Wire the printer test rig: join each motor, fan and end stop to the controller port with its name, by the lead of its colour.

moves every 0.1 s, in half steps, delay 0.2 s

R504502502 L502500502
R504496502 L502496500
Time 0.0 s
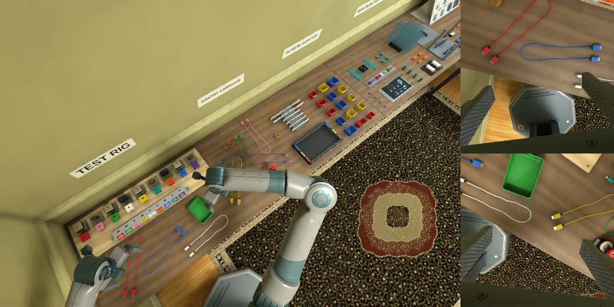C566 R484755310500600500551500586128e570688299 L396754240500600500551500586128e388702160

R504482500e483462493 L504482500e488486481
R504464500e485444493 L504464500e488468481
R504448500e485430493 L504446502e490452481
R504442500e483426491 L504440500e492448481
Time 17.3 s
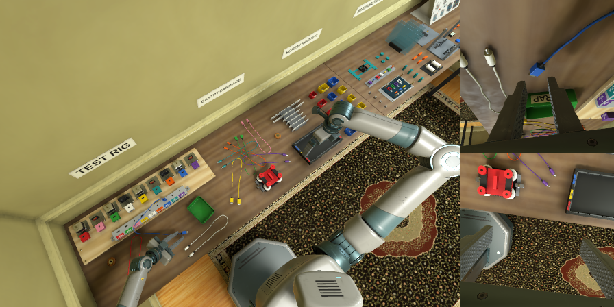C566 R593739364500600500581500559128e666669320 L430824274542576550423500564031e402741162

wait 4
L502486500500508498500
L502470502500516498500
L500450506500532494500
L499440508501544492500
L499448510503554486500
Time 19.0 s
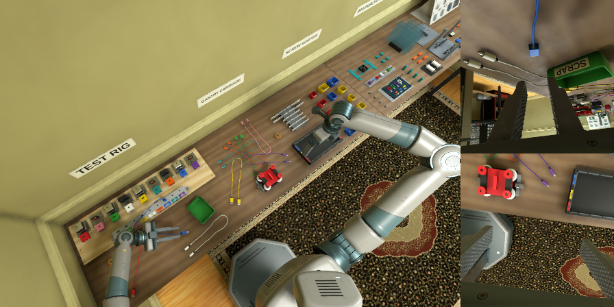C566 R593739365500600500581500559128e666670320 L429820278579558516479501598031e400753191

hold
hold
hold
L504510498
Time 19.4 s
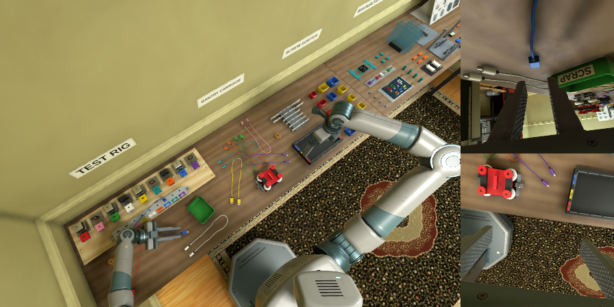C566 R593739364500600500581500559128e666670320 L429824278581557515482500598031e401755193

L508518501
L514532501e503504512
L518538501e505510510
L518538501500498502500
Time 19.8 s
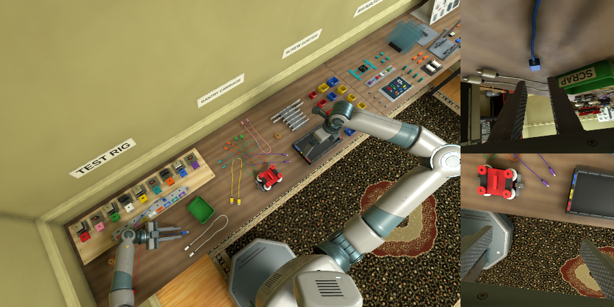C566 R593738364500600500581500559128e666669320 L430827278581557515482500598031e401756193

L514532499
L510524499
L506516498
hold
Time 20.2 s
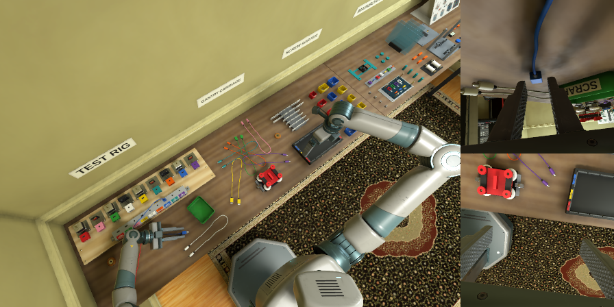C566 R593739364500600500581500559128e666669320 L433832278580558515481500598031e402759194

L502504500500500500469
hold
hold
hold
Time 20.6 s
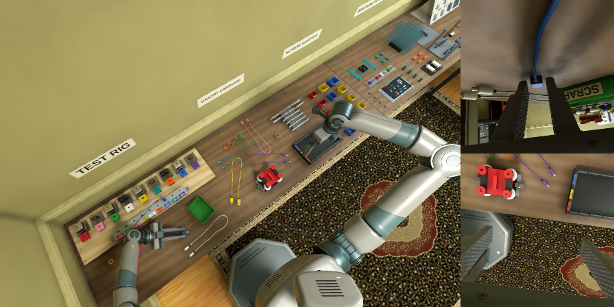C566 R593739364500600500581500559128e666669320 L433833279580558515481500598016e402759194

L500500498
L500490498
L500476500
L500452506504502504500
L499432516509504511500
L497416538518508524500
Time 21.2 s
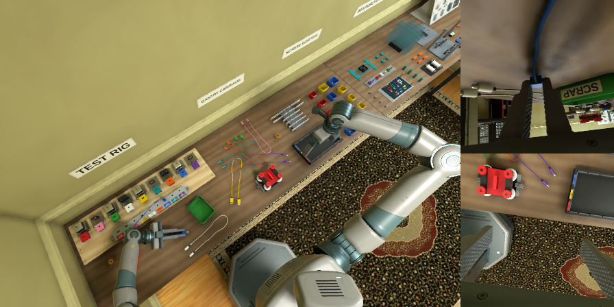C566 R593739364500600500581500559128e666669320 L433831279580558515481500598016e402757193

L495408564529512539500e485430509
L495404588538520553500
L491406604541524564500
L490414616542528570500
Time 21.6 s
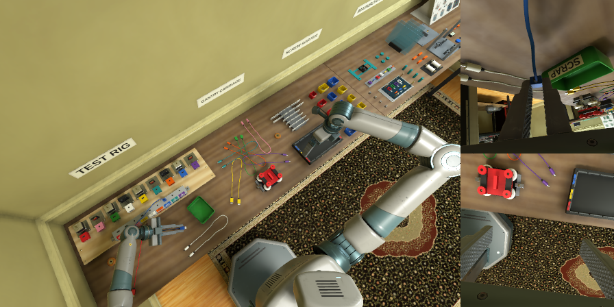C566 R593739364500600500581500559128e666669320 L433818285573566518486488598016e400750193

L490428624540530572500
L487450633536534575500
L486472641532534577500
L486492647528536579500e532454627
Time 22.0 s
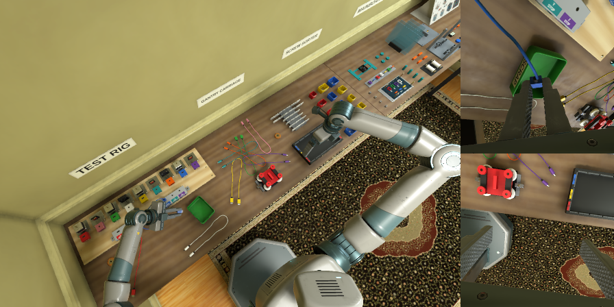C566 R593739364500600500581500559128e666669320 L431801308541587529517462591016e399734206

L488504649524536578500
L486514649520538580500
L486522645515536582500
L487530633510532577500
